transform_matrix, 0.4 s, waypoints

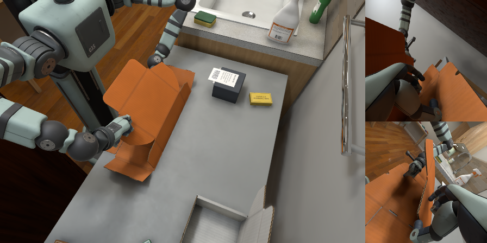R 386 -263 131, 0 20 -98, 6 98 20, 31, tips 13 11 90, 12 73 93, 5 37 63, -9 34 55. L 311 -79 27, 8 -65 -75, -9 75 -66, 29, tips 13 -11 90, 13 -67 92, 5 -37 63, -8 -34 56. Base. Camera 709 -512 773, -22 49 -84, 91 41 0
right matrix: -0.998 0.060 0.003 0.386 0.059 0.978 0.199 -0.263 0.009 0.199 -0.980 0.131; gripper: 0.031; thumb: 0.013 0.011 0.090; index: 0.012 0.073 0.093; middle: 0.005 0.037 0.063; ring: -0.009 0.034 0.055
left matrix: -0.992 -0.094 0.083 0.311 -0.126 0.746 -0.654 -0.079 0.000 -0.660 -0.752 0.027; gripper: 0.029; thumb: 0.013 -0.011 0.090; index: 0.013 -0.067 0.092; middle: 0.005 -0.037 0.063; ring: -0.008 -0.034 0.056
base: 0.000 0.000 0.000

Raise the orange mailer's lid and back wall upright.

right matrix: -0.938 0.342 0.054 0.444 0.346 0.922 0.174 -0.261 0.010 0.182 -0.983 0.154; gripper: 0.029; index: 0.012 0.068 0.091; middle: 0.005 0.038 0.064; ring: -0.008 0.034 0.056
left matrix: -0.992 -0.094 0.081 0.311 -0.124 0.737 -0.665 -0.080 0.003 -0.669 -0.743 0.019; thumb: 0.014 -0.008 0.089
